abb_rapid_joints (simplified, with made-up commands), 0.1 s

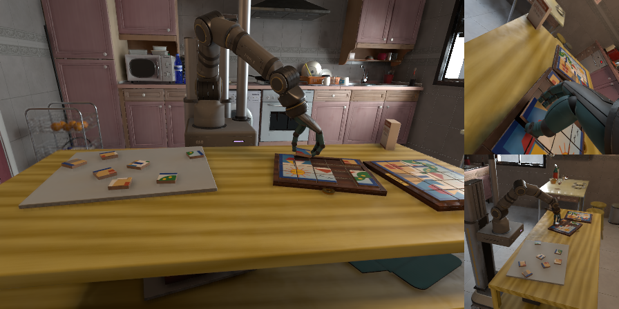R joints 7 36 43 99 -6 33 -42, 445 271 861, -5 -14 -99, 29 94 -15, 41, tips 13 11 105, 18 64 105, 3 65 105. Torso joints 490. Base. Camera 1123 -36 1095, -93 12 -33, 12 99 2
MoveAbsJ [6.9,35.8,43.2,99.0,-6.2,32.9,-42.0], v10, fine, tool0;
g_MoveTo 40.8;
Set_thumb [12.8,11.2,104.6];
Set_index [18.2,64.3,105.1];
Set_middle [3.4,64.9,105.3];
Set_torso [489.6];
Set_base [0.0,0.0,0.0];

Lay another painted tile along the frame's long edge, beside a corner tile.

MoveAbsJ [6.9,36.1,43.1,99.2,-6.3,32.4,-42.1], v30, fine, tool0;
g_MoveTo 26.0;
Set_thumb [13.0,16.6,104.4];
Set_index [18.1,60.9,104.6];
Set_middle [3.4,63.8,105.2];
Set_base [0.1,0.1,0.0];
